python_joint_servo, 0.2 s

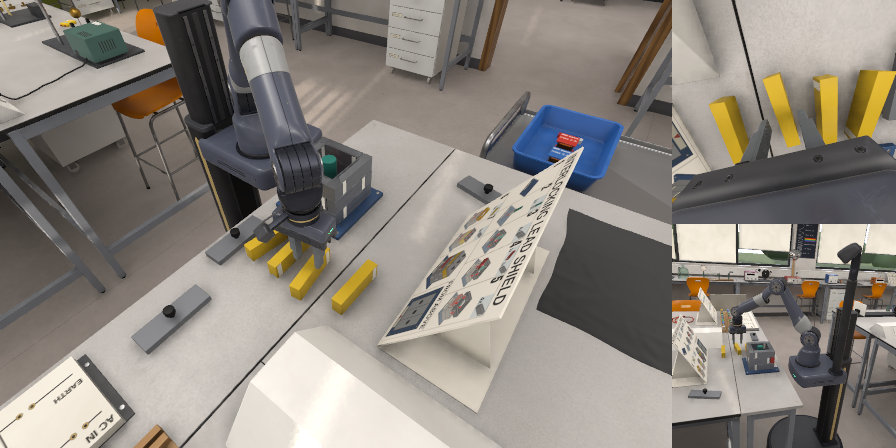R joints 33 43 77 0 60 49, 482 -274 72, 0 0 -100, -99 -15 1, 40. Torso joints 559. Base. Camera 820 -595 644, -44 54 -72, 79 61 -3
arm.servo_j([0.574, 0.753, 1.344, -0.006, 1.046, 0.851])
arm.gripper.move(0.040)
torso.move(0.559)
base.move(0.000, 0.000, 0.000)

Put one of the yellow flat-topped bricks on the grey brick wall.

arm.servo_j([0.573, 0.783, 1.359, -0.006, 1.003, 0.853])
